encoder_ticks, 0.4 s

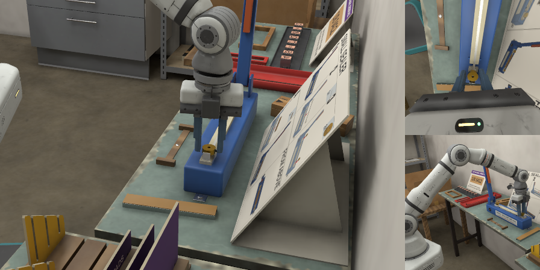R joints 29 44 78 0 58 -110, 619 -303 86, -1 1 -100, 99 -15 -1, 31. Torso joints 443. Base. Camera 506 -1198 592, 10 88 -47, 100 -9 4
2373,2547,2940,2050,2711,797,31,443,0,0,2048

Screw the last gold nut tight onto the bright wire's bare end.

2377,2541,2952,2053,2701,336,31,443,0,0,2048
